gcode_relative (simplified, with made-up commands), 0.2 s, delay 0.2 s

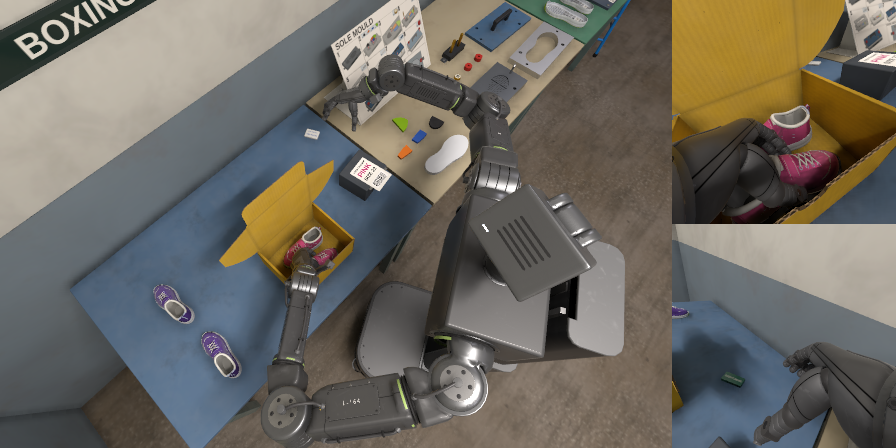R 480 -392 234, 8 43 -90, 99 -9 5, 79, tips 13 -6 104, 18 86 105, 3 86 106, -11 87 102, -24 85 87. L 432 -27 52, -33 -34 -88, -84 54 11, 38, tips 13 -8 105, 18 -59 105, 3 -57 106, -10 -55 102, -23 -54 92. Base. Camera 280 266 1084, 12 -38 -92, -95 -31 1

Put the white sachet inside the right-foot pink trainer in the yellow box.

T1 G91 G1 X29.0 Y-17.9 Z-29.2 A-8.2 B1.1 C1.0 S77.8
T2 G91 G1 X13.5 Y0.0 Z38.0 A-2.0 B0.8 C1.7 S53.9
T2 M100 (thumb) 0.0 1.6 0.0
T2 M100 (index) 0.1 -8.6 0.0
T2 M100 (middle) 0.1 -9.5 -0.1
T2 M100 (ring) 0.0 -12.5 0.0
T2 M100 (little) -1.0 -14.1 0.0
